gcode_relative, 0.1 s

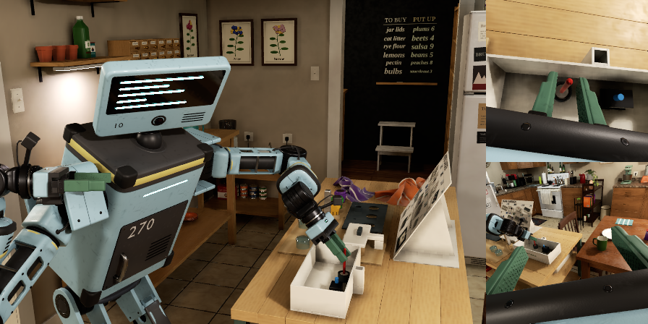R 294 -316 416, 72 69 -7, 69 -71 15, 110. L 553 293 85, 66 10 -74, 15 -99 0, 26. Base. Camera 1106 -968 703, -56 79 -24, 82 57 -2

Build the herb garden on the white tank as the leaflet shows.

G4 P0
